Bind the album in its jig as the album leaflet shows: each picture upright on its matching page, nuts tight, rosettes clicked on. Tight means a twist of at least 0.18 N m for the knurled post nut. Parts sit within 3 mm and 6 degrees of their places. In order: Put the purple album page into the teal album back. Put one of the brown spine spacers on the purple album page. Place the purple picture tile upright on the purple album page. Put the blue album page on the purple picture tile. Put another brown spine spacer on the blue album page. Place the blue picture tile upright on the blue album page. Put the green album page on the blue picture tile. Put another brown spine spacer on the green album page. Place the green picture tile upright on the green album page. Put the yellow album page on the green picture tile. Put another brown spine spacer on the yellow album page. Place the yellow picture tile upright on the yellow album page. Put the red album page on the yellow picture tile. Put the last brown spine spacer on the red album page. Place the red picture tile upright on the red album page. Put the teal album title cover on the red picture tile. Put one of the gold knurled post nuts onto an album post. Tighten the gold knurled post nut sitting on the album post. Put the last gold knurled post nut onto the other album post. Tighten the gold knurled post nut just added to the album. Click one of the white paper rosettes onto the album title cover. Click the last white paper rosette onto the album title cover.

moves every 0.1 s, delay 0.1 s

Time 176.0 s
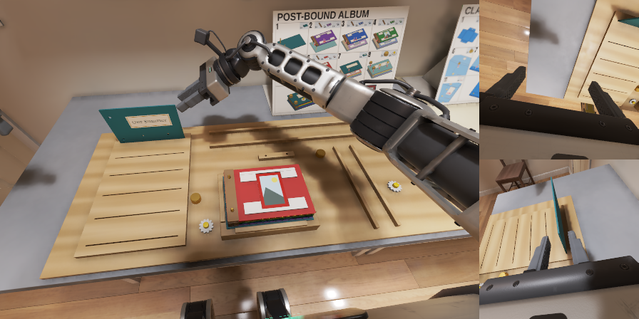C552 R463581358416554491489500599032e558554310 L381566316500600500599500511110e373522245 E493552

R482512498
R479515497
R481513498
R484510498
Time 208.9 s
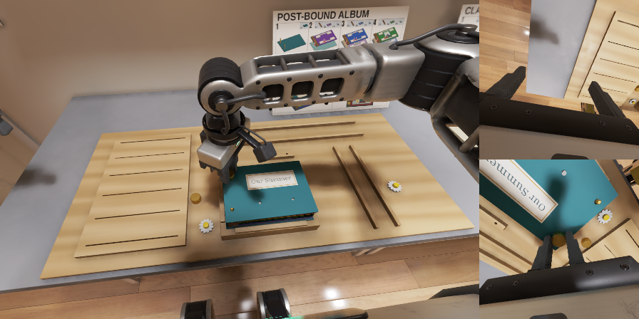C552 R495596313501600500453500412024e566536313 L381566316500600500599500511110e373522245 E493552

R500500500500557500500
R500500500501559500500
R500500500501560500500
R500500500501560500500
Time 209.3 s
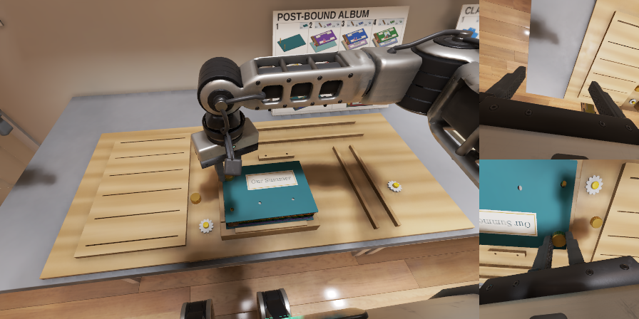C552 R495596313501600500405501470023e566537313 L381566316500600500599500511110e373522245 E493552

R500500500501560500500
R500500500501560500500
R500500500500559500500
R500500500500559500500
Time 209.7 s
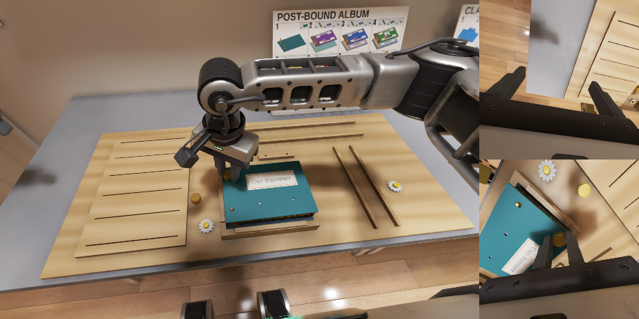C552 R495596313501600500417501556023e566540313 L381566316500600500599500511110e373522245 E493552

R500500500501560500500
R500500500501560500500
R500500500501560500500
R500500500501560500500
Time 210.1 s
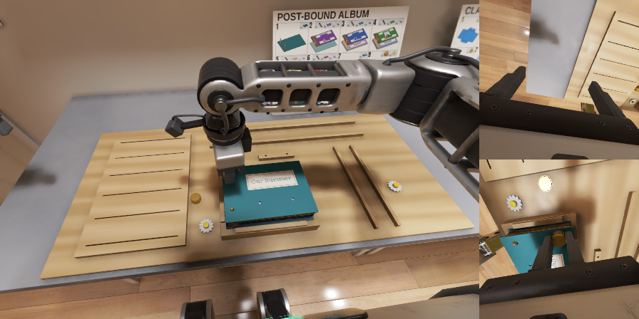C552 R495596313501600500492500600023e566542312 L381566316500600500599500511110e373522245 E493552

R500500500501559500500
R500500500501559500500
R500500500501560500500
R500500500501560500500
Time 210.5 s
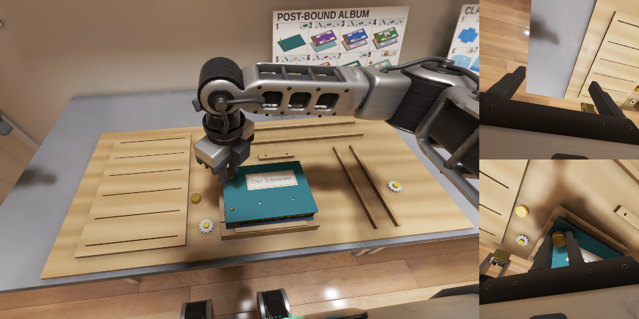C552 R495596313501600499572500569023e566546312 L381566316500600500599500511110e373522245 E493552

R500500500501560500500e499504499
R500500500501559500500
R500500500501559500500
R500500500500560500500
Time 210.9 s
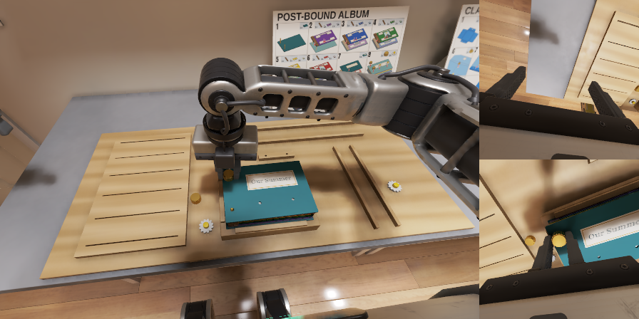C552 R495596313500600500599500487023e566548311 L381566316500600500599500511110e373522245 E493552

R500500500500560500500
R500500500500555500500
R500500500500535500500
hold
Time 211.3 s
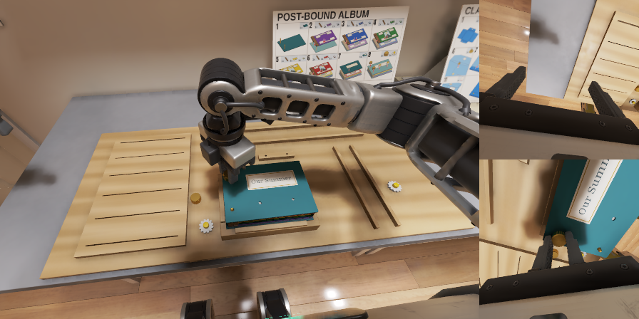C552 R495596313500600500554500416023e566552310 L381566316500600500599500511110e373522245 E493552

R500500500500502500500
hold
R500500500500500500511
hold
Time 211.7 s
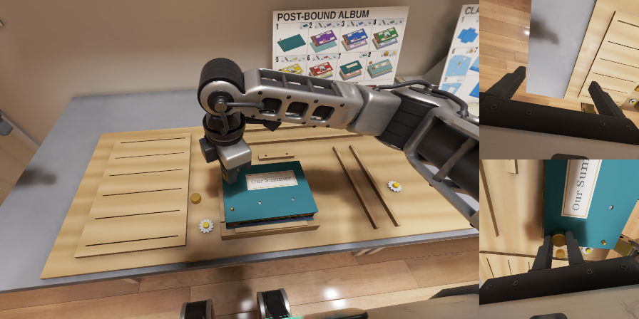C552 R495596313500600500544500410023e566553310 L381566316500600500599500511110e373522245 E493552

hold
hold
R500500500500496500500
R500500500500475500500
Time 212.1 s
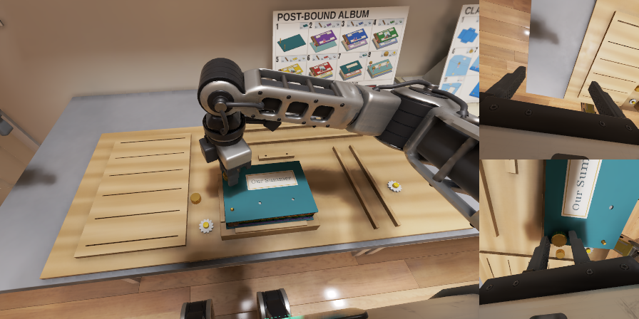C552 R495596313500600500545500410034e566553310 L381566316500600500599500511110e373522245 E493552

R500500500500453500500
R500500500500443500500
R500500500500441500500
R500500500499440500500
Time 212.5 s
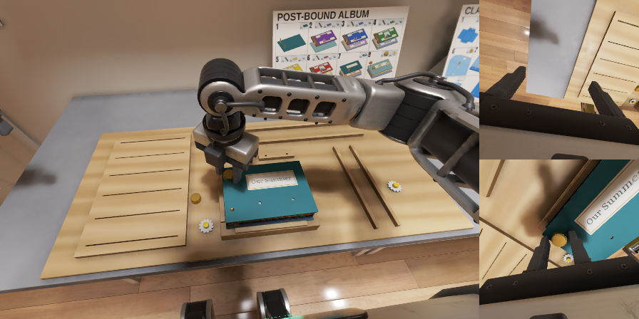C552 R495596313500600500591500459034e566550311 L381566316500600500599500511110e373522245 E493552

R500500500499440500500
R500500501500441500500
R500500501500441500500
R500500500500440500500
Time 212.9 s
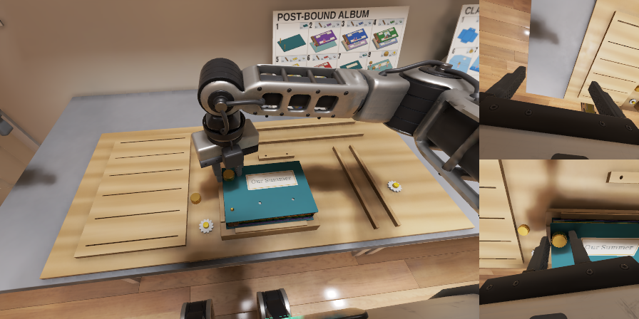C552 R495596313500600500589500545034e566546312 L381566316500600500599500511110e373522245 E493552

R500500500500440500500
R500499500500441500500
R500500500499441500500
R500500500499440500500
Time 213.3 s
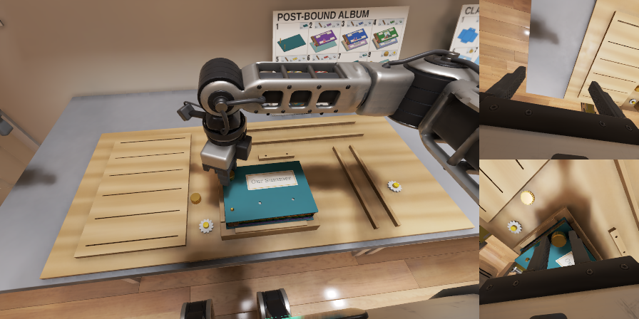C552 R495596313501600500521500598034e566543312 L381566316500600500599500511110e373522245 E493552

R500500500500440500500
R500500500500440500500
R500500500500441500500
R500500500499441500500
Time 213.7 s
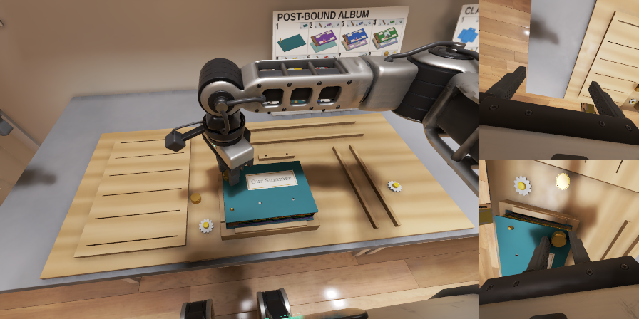C552 R495596313500600500436500577034e566540313 L381566316500600500599500511110e373522245 E493552

R500500499499440499500
R500500500500440500500
R500500500500441500500
R500500500499441500500
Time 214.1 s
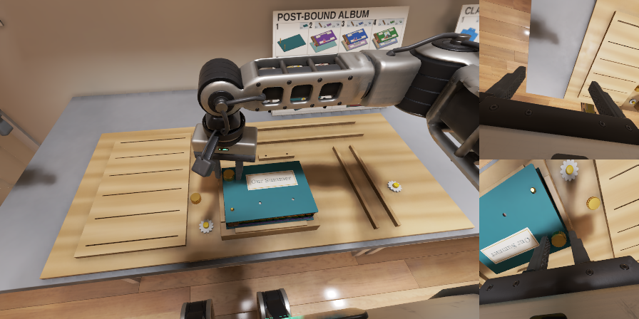C552 R495596313500600500400500499034e566538313 L381566316500600500599500511110e373522245 E493552

R500500500499440500500
R500500500500440500500
R500499500500445500478
R500500500500465500500
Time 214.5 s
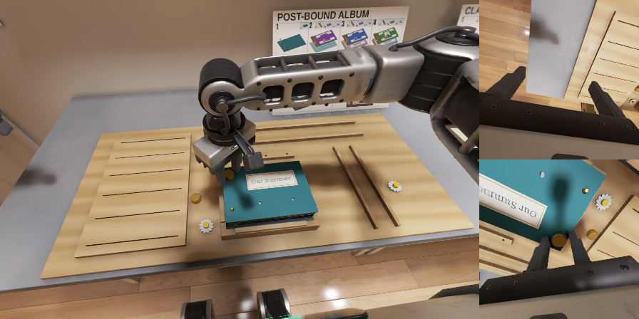C552 R495596313500600500438500422034e566536313 L381566316500600500599500511110e373522245 E493552

hold
hold
R500501500500504500500
R500501500500525500500
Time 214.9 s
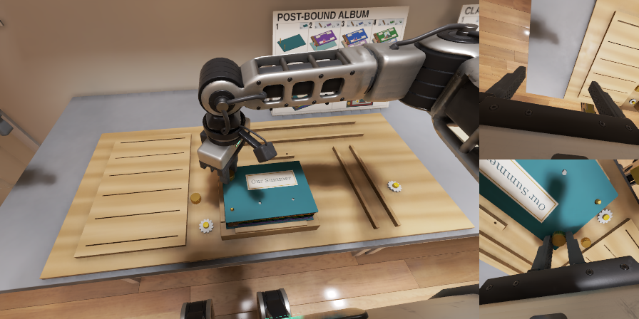C552 R495596313500600500454500411024e566536313 L381566316500600500599500511110e373522245 E493552

R500501500500547500500
R500501500500557500500
R500501500500559500500
R500501500500560500500
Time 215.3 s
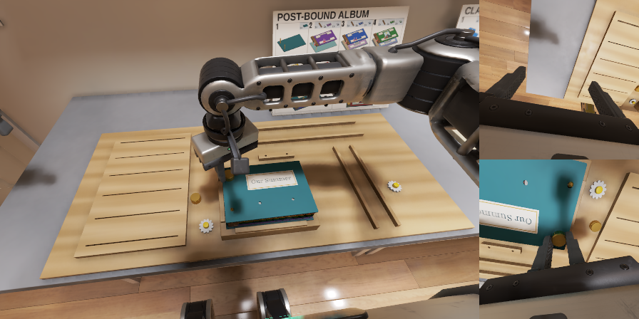C552 R495596313500600500409500459024e566537313 L381566316500600500599500511110e373522245 E493552

R500501500500560500500
R500501500500560500500
R500501500501560500500
R500501500501560500500
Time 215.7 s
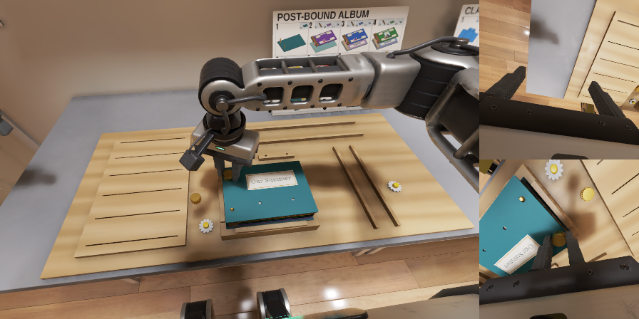C552 R495596313500600500411500546024e567539313 L381566316500600500599500511110e373522245 E493552

R500501500500559500500
R500501500500559500500
R500501500500560500500
R500501500501560500500
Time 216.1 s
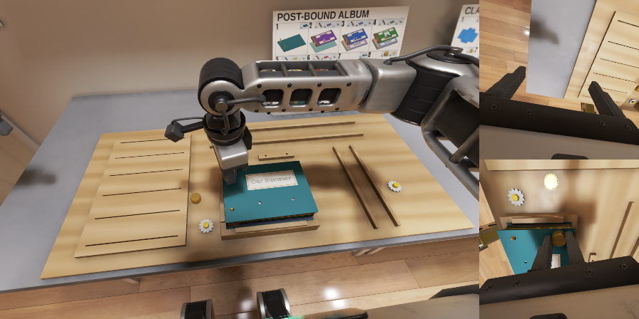C552 R495596313501600500479500598024e567542313 L381566316500600500599500511110e373522245 E493552

R500501500501559500500
R500500500501559500500e500505499
R500500501501559500500
R500500501501559500500
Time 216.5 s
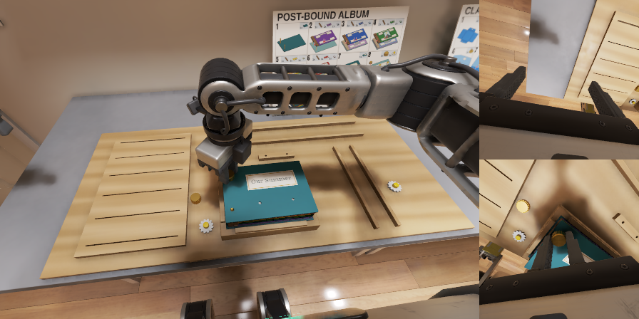C552 R495596313501600500563500578024e567544312 L381566316500600500599500511110e373522245 E493552

R500500501501560500500
R500500501501560500500
R500500501500560500500
R500500501500560500500
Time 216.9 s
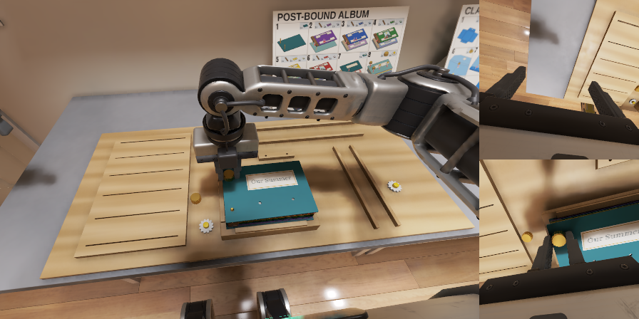C552 R495596313501600500600499500024e566548311 L381566316500600500599500511110e373522245 E493552

R500500501501556500500
R500500501501535500500
R500501500500513500500
hold
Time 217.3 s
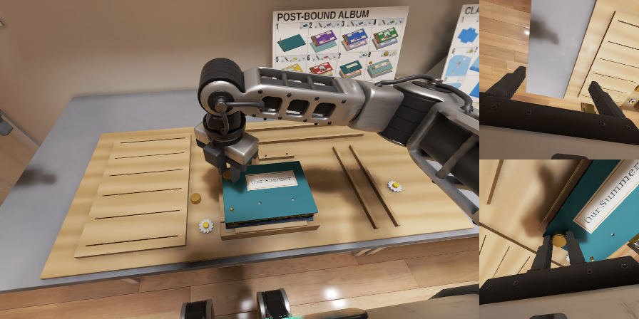C552 R495596313501600500581500441025e566551310 L381566316500600500599500511110e373522245 E493552

hold
R499500499500511500500
R499500499500520500500
R500501500500515500500
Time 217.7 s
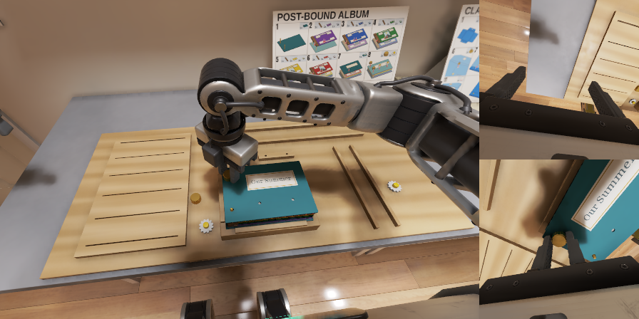C552 R495596313501600500573500432025e566551310 L381566316500600500599500511110e373522245 E493552

hold
hold
R500500500500511500500
R500500500500520500500e500501500
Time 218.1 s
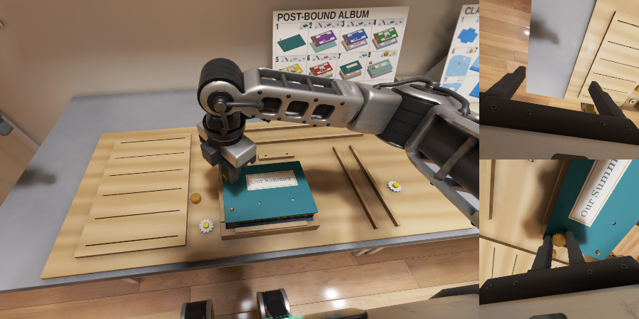C552 R495596313501600500567500426024e566552310 L381566316500600500599500511110e373522245 E493552

R500500500500514500500
hold
hold
R500500500500512500500
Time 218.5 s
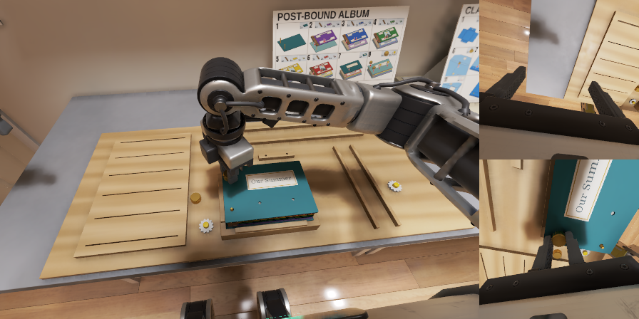C552 R495596313501600500553500415023e566552310 L381566316500600500599500511110e373522245 E493552

R500500500500521500500
R500500500500515500500
R500500500500506500500
hold
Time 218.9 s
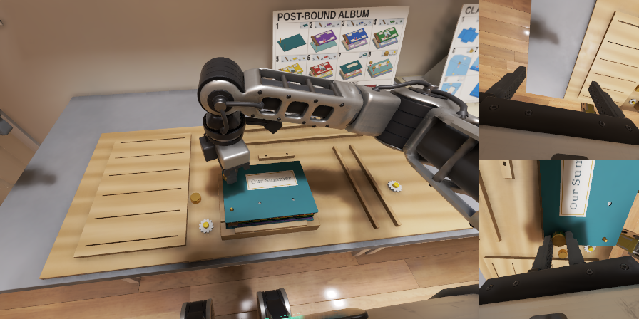C552 R495596313501600500536500407023e566553310 L381566316500600500599500511110e373522245 E493552

hold
R500500500500509500500
R500500500500516500500
R500500500500513500500
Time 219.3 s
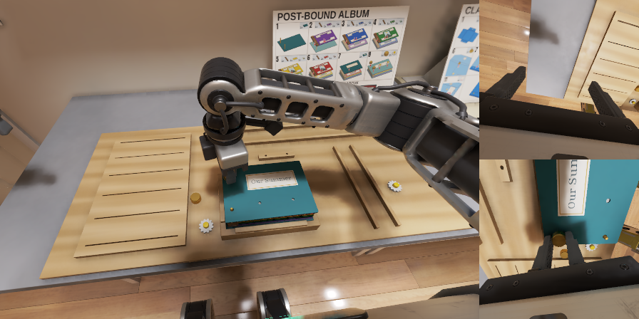C552 R495596313501600500531500405023e565553310 L381566316500600500599500511110e373522245 E493552

hold
hold
R500500500500501500510
hold
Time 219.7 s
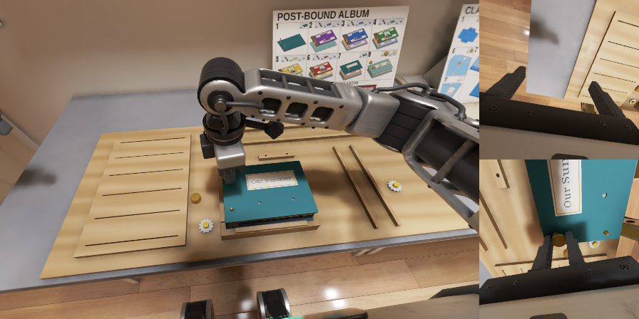C552 R495596313501600500521500402024e565554310 L381566316500600500599500511110e373522245 E493552

hold
hold
hold
R500494500
R500488500
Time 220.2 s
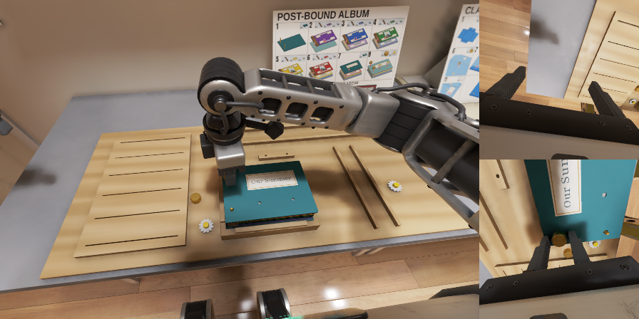C552 R495596313501600500520500402034e565554310 L381566316500600500599500511110e373522245 E493552

R499487500
R500490500
R500494500
hold
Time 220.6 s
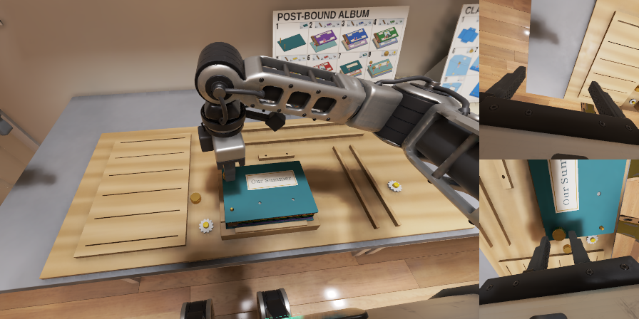C552 R495591313500600500520500402034e565552310 L381566316500600500599500511110e373522245 E493552

hold
hold
R499498500500494500517
R497496499500488500500
R495495498500481500500e496488504
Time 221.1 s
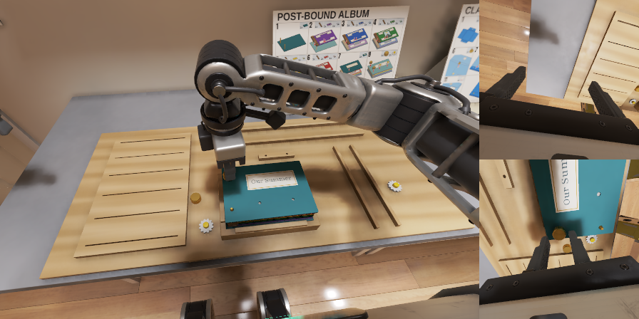C552 R495591313501600500521500402034e565551311 L381566316500600500599500511110e373522245 E493552

R494493498500474500500e496479506
R492491498500467500500e494481505
R491490498500463500500e492484504
R490491497500460500500e492481504
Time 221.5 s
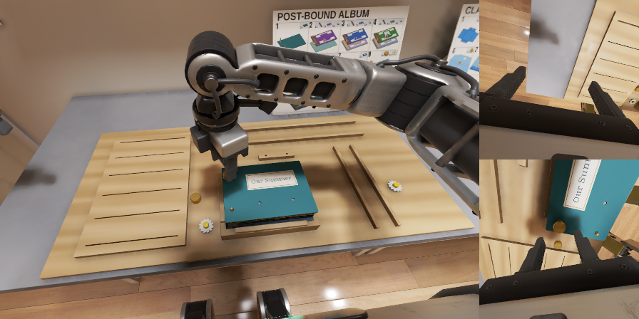C552 R492588312501600500558500418051e563545313 L381566316500600500599500511110e373522245 E493552

R491494497500459500500e493481504
R490496497499459500500e491490502
R490499497499458500500e491495501
R490500497500458500500e490498500
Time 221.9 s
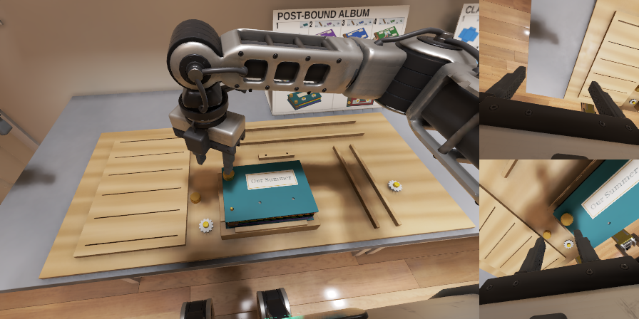C552 R488584311501600500594499466051e559538314 L381566316500600500599500511110e373522245 E493552

R490500497500458500500e490500500
R490500497500459500500e490499500
R491501497500459500500e493496501
R491501497500458500500e491497500
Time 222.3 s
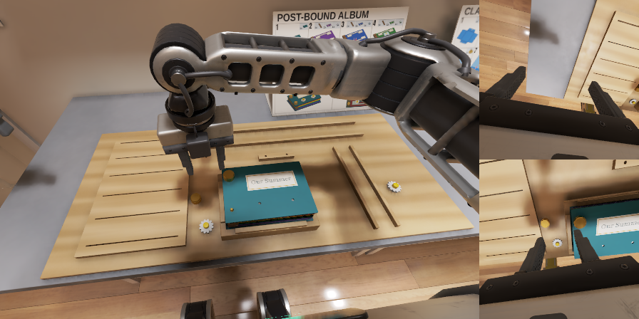C552 R483585310501600500596499528051e554538314 L381567316500600500599500511110e373522245 E493552

R490502497499458500500e492498500
R490508497499458500500e490502499
R491516498500459500500e492505499
R491521498500460501500e491509498
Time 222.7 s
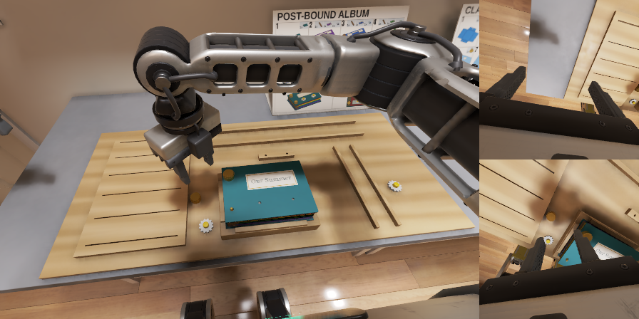C552 R479586309501600500561499579051e550537314 L381566316500600500599500511110e373522245 E493552

R491525497500462501500e493510498
R492523497500467500500e493509498
R494519498500474500500
R496513499499481500500
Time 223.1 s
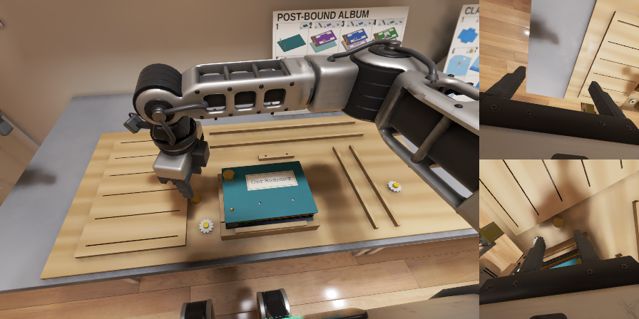C552 R475596308501600500510500600051e547540313 L381566316500600500599500511110e373522245 E493552

R497508499500488500500
R498504500500494500500
hold
hold
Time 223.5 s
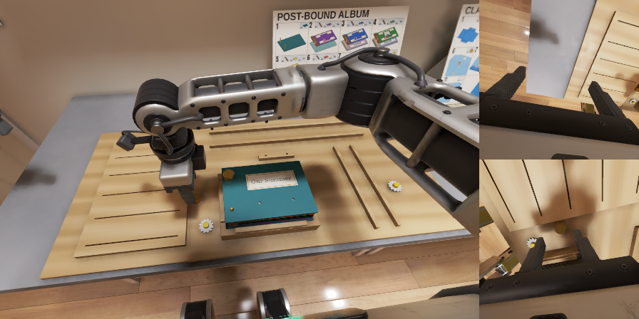C552 R474600307501600500489500599051e545542313 L381566316500600500599500511110e373522245 E493552

hold
hold
R501511500501500501500
R501522501
R501525501
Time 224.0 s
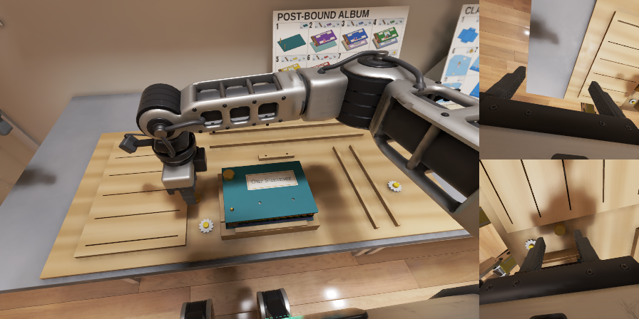C552 R474604307500600501489499599051e546543313 L381566316500600500599500511110e373522245 E493552

R500521501
R500516500
R500511500
R500506500
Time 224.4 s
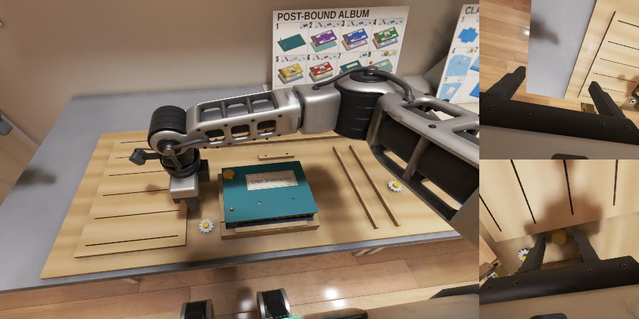C552 R474611308500600501489499599051e546547312 L381566316500600500599500511110e373522245 E493552

hold
hold
R500500500500500501460
R500500500500500501460
R500500500500500500460
